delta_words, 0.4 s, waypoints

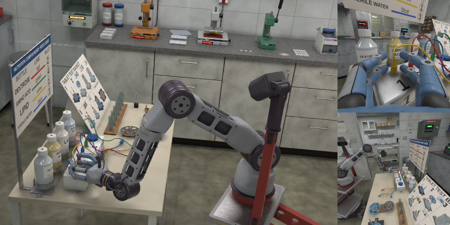R -298 928 1482, -83 -4 56, 56 -7 83, 26, tips 18 -21 147, 18 21 146, -18 22 147, -18 -22 147. Base. Camera 1025, 3 42 91, 100 -7 0

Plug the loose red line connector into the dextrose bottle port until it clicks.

R right 47 up 21 near 26 tipnear 13 cw 14 tipleft 10 open 1t500500500i500500500m500500500r500500500 B500500500
